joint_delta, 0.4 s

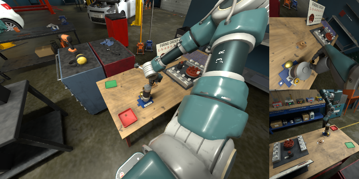R joints -29 128 -9 122 62 -60 138, 399 -444 1060, 0 0 -100, 23 -97 0, 6, tips 16 31 125, 16 60 126, 6 45 63, -10 43 56, -22 42 51. Torso joints 833. Base. Head -38 50. Camera 113 -53 1550, 50 -39 -77, -62 -79 0

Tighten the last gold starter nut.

R674482253509150858249508t499495499i499507499m500499508r500498506l501498505 B500500500 E501500
